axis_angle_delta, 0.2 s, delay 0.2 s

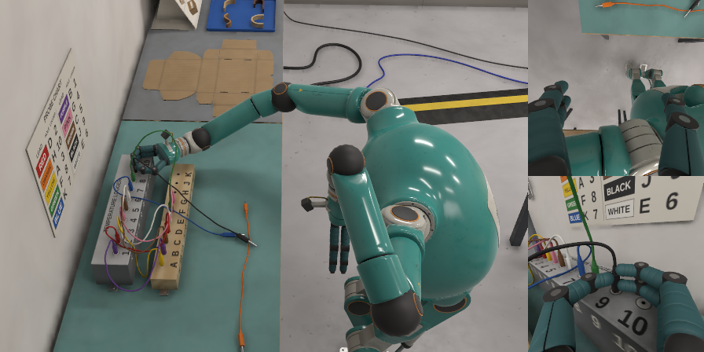R 796 -185 114, 80 61 3, 61 -80 2, 3, tips 0 -11 130, 12 8 131, -12 9 131. L 222 291 350, 0 -1 -100, 0 -100 1, 126, tips 0 75 145, 12 -74 147, -12 -74 147. Base. Camera 344 1255 1449, 3 -73 -69, -100 -4 0

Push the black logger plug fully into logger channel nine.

right position: 0.0 0.0 -0.1; rotation: -0.58 0.81 -0.07 0.9; gripper: 0.7; thumb: 0.0 -0.3 0.0; index: 0.0 0.3 0.0; middle: 0.0 0.3 0.0
left position: 0.2 0.0 0.0
base: 0.0 0.0 0.0
